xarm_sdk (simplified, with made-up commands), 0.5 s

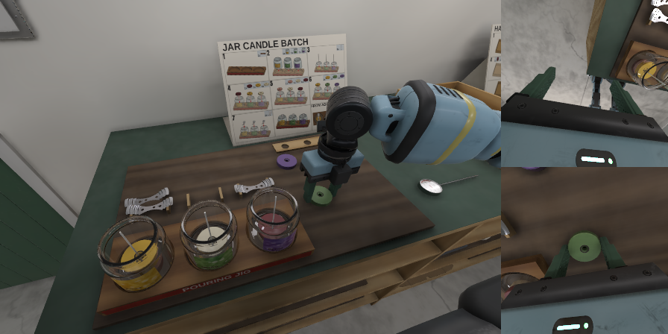R 475 -269 26, 0 0 -100, -1 -100 0, 55. L 404 302 192, 0 1 -100, -1 -100 -1, 98. Base. Head -16 42. Camera 211 -23 405, 71 -20 -68, -28 -96 0
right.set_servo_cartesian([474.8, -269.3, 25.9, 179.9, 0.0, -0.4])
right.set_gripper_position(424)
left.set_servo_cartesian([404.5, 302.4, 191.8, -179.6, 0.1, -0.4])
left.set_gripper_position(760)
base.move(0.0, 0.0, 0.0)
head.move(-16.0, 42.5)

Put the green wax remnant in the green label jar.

right.set_servo_cartesian([470.3, -221.7, 108.5, 179.9, 0.0, -0.4])
right.set_gripper_position(323)
base.move(0.0, -0.2, 0.0)
head.move(-15.8, 42.4)
